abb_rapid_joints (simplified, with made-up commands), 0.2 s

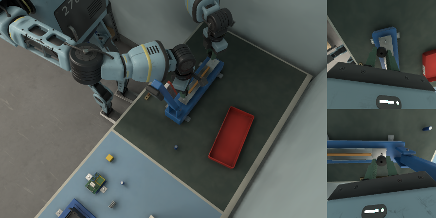R joints 95 4 -106 55 -92 73 -136, 578 -48 133, 11 -6 -99, 15 -99 8, 26. L joints 70 13 -48 56 -133 98 88, 586 174 123, 0 0 -100, 85 -52 0, 27. Torso joints 510. Base. Camera 773 -463 1055, -23 31 -92, 85 52 -4
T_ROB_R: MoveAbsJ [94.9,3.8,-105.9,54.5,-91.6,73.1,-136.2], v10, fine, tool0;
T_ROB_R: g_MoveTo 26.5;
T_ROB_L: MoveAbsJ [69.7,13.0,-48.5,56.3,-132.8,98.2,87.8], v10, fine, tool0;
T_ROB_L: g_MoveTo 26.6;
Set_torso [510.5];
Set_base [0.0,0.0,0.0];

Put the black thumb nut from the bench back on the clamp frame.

T_ROB_R: MoveAbsJ [92.3,-2.4,-104.1,38.3,-87.7,76.7,-147.7], v400, fine, tool0;
T_ROB_R: g_MoveTo 0.2;
T_ROB_L: MoveAbsJ [71.0,11.2,-48.2,51.6,-133.7,96.2,89.8], v100, fine, tool0;
T_ROB_L: g_MoveTo 0.0;
Set_base [-0.1,-0.1,0.0];
